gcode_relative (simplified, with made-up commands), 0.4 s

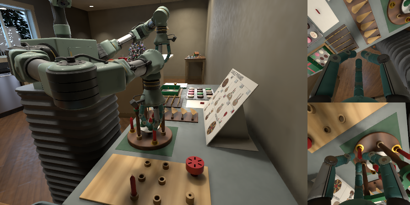R 465 -117 111, 0 0 -100, -50 86 0, 22, tips 0 -19 146, 16 9 146, -17 9 146. L 423 297 322, 0 0 -100, -1 -100 0, 14, tips 0 15 147, 13 -8 147, -13 -8 147. Base. Camera 614 -660 401, -24 91 -33, 97 24 -4

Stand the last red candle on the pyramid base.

T1 G91 G1 X-0.2 Y-78.7 Z6.0 A0.0 B-0.1 C14.7 S24.8
T1 M100 (index) 0.9 1.1 -0.1
T2 G91 G1 X-0.2 Y-0.1 Z0.1
